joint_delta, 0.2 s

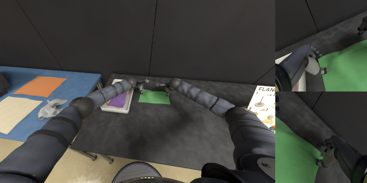R joints 50 49 -60 90 30 -68 56, 624 -329 17, 2 -9 -100, 96 -26 4, 30, tips 15 15 124, 15 77 125, 6 44 74, -10 40 66, -21 39 59. L joints 70 -2 -86 47 57 -39 49, 674 -132 17, -4 -31 -95, -96 26 -4, 32, tips 16 -13 125, 15 -76 126, 6 -43 74, -10 -40 66, -21 -39 60. Torso joints 688. Base. Head -8 46. Camera 128 -11 581, 69 -10 -72, -14 -99 0

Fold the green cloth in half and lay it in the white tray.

R503493500485499507493497t500503500i500500500m500500499r500500500l500500500 L499484504464512512475483t498491499i500500500m499500501r500500500l499500500 B500500500
